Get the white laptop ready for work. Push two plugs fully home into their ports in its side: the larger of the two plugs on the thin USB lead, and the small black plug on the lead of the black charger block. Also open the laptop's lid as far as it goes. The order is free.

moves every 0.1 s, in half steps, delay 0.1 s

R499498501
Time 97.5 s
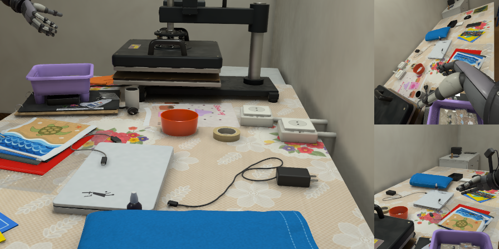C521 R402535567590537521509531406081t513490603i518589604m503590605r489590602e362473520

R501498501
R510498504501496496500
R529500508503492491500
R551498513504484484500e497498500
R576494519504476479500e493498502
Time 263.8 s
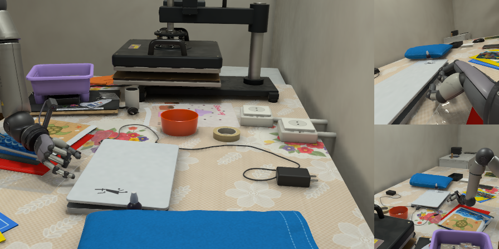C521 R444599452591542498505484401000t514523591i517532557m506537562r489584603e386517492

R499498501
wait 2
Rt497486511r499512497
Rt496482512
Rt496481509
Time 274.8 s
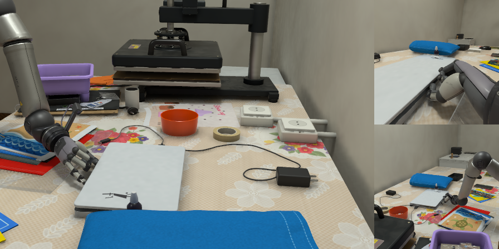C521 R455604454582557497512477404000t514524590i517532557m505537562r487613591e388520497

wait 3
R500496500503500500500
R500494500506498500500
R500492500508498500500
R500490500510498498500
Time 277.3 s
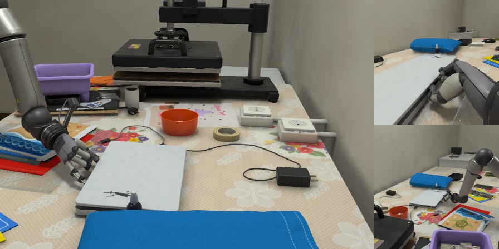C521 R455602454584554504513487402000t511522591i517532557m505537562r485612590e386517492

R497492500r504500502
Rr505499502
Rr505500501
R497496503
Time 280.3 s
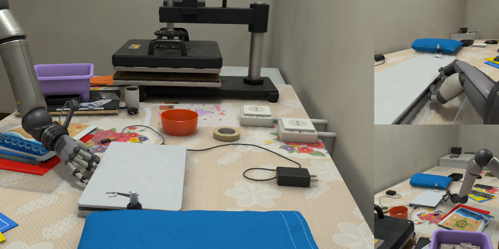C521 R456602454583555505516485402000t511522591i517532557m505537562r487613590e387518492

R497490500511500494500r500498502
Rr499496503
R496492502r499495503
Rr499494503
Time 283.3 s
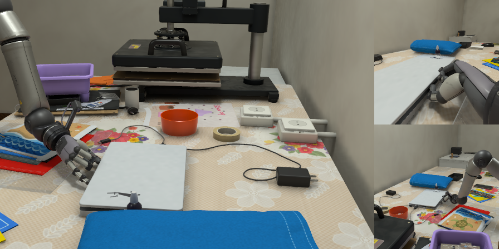C521 R456603455583556500513481403000t512522591i517532557m505537562r487612590e387519495

R499496501483512509500
R497496503482514510500
R497496503480514509500
R499496501482514510500
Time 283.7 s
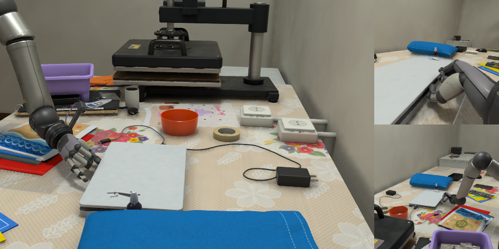C521 R456603454580559490508473404000t513522591i517532557m505537562r487612590e388520500

R499498501487510507500
hold
hold
hold
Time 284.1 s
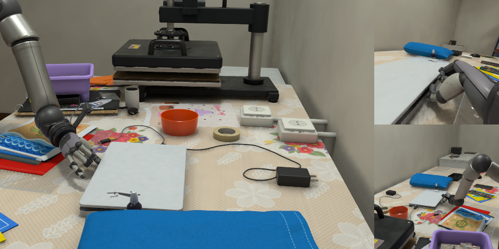C521 R455603454577562482504467406000t513522590i517532557m505537562r487612590e388523506

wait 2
Rr502487508
Rr503477512
Rr502478510
Rr501486504
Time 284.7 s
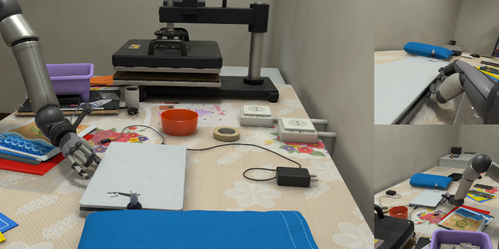C521 R455603454577562482504467406000t513522590i517532557m505537562r489596600e388523506

hold
Rr500498500
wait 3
R500496500501494499500
R501496499501490499500
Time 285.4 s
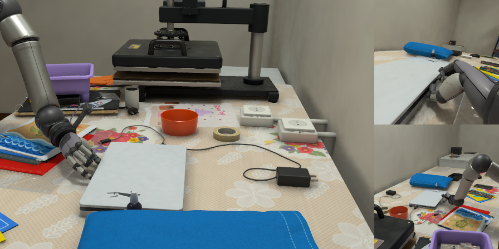C521 R455603454577562482505467406000t513522590i517532557m505537562r489587602e388522506

R503496500504488498500
R503494500507488498500
R501494501507492498500
R500492500507496498500
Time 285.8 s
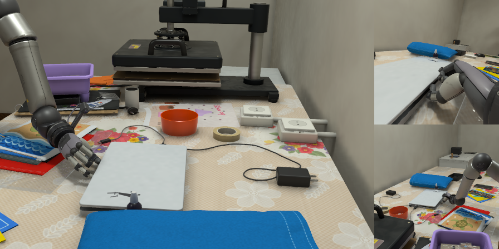C521 R456603454578561488510469405000t513522591i517532557m505537562r489587602e388521504

R500492500507498498500
R500492500507498498500r500500501
hold
Rr501500501
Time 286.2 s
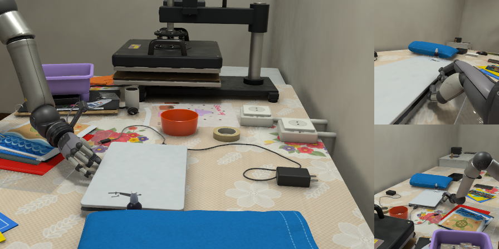C521 R456602454579561491511472405000t512521592i517532557m505537562r489587602e387520501

hold
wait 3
R497494503
R497492503
hold
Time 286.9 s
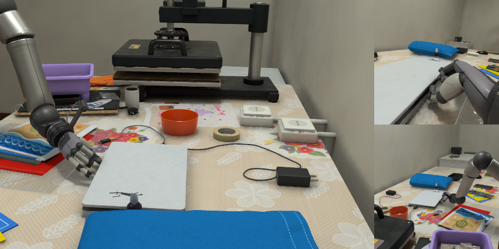C521 R456602454579561492511473404000t512521592i517532557m505537562r490587603e387520501

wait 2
Rr499499499
R497496500r499499498
R497496500501500499500r498499498
R497494500504500498500r500500499
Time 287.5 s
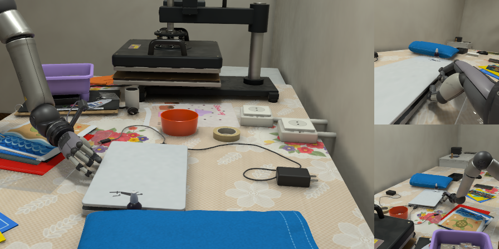C521 R456602454579561492511473404000t512521592i517532557m505537562r489586602e387519501

R497492500507500496500r500501501
R497492500508500497500r501501501
R497494500506500497500
Rr501500501
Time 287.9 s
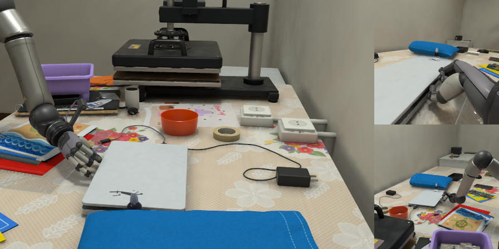C521 R456601454580560493511475404000t512521592i517532557m505537562r489587602e387519500

hold
Rr500499502
R499496501r499498502
R499496501503500500500r499498501
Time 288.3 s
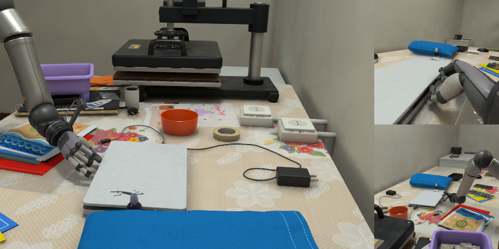C521 R456601454580560494510476403000t511521592i517532557m505537562r490587603e387519499

R499498499507500501500r500499499
R499498499508502500500
R499496499r501501499
hold
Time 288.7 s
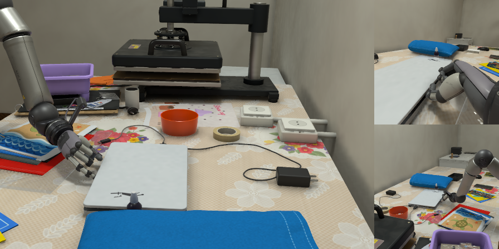C521 R456601454580560495510479403000t514523590i517532557m505537562r489585603e386518498

hold
hold
R497502503489496514500
R496506504481494529500
